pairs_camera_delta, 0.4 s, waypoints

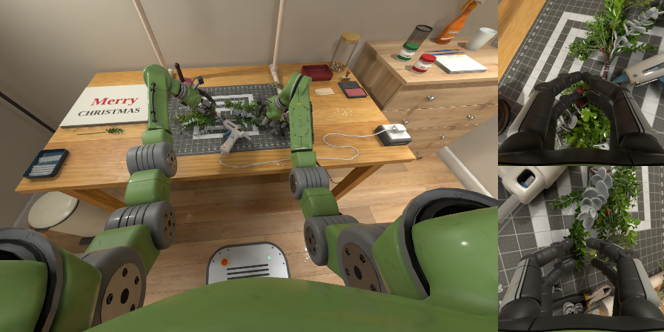R 63 -218 770, -38 14 91, 4 -98 17, 19, tips 18 -19 145, 18 16 145, -18 24 145, -18 -16 145. L -179 -283 775, 51 3 86, 45 84 -30, 0, tips 18 7 146, 18 -5 147, -18 -8 147, -18 19 147. Camera 581, 0 -52 -85

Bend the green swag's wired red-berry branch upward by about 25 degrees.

R: position x=+0 y=+4 z=+4 rotation rx=-0.8 ry=-0.1 rz=+0.1 grip=-1 thumb thumb_x=+0 thumb_y=+1 thumb_z=+0 index index_x=+0 index_y=+0 index_z=+0 middle middle_x=+0 middle_y=-5 middle_z=+0 ring ring_x=+0 ring_y=+0 ring_z=+0 | L: position x=+10 y=+0 z=-6 rotation rx=+3.0 ry=-7.4 rz=+4.8 thumb thumb_x=+0 thumb_y=-4 thumb_z=-1 index index_x=+0 index_y=+6 index_z=-3 middle middle_x=+0 middle_y=+6 middle_z=-2 ring ring_x=+0 ring_y=-5 ring_z=-2
